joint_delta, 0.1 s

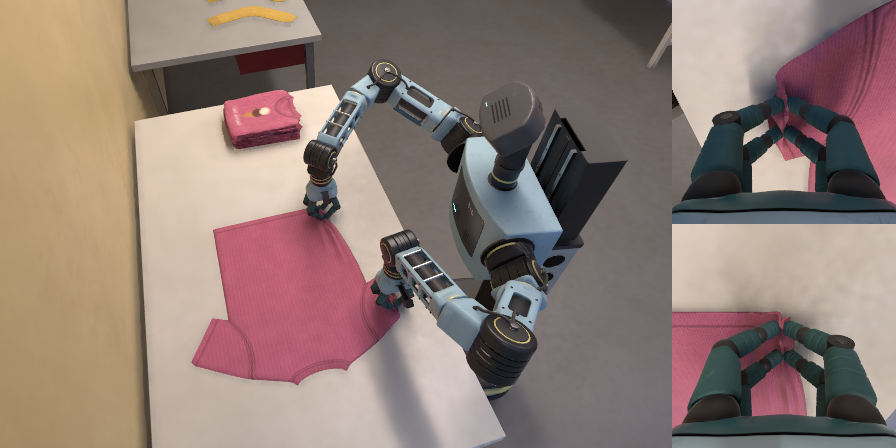R joints 118 36 -115 99 -69 80 45, 475 -142 14, 1 0 -100, -98 -19 -1, 0, tips 19 -11 129, 19 6 127, -19 7 128, -19 -9 128. L joints 138 51 -125 136 -66 74 84, 325 159 14, 0 0 -100, 98 20 0, 0, tips 19 9 129, 19 -7 127, -19 -7 129, -19 7 128. Torso joints 487. Base. Camera 514 731 1057, -6 -62 -78, -100 10 0

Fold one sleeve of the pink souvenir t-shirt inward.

R499498500496501501498499t500520490i500473483m500471481r500529481 L501500505488508508489500t500481489i500528482m500530480r500471480 B500500500
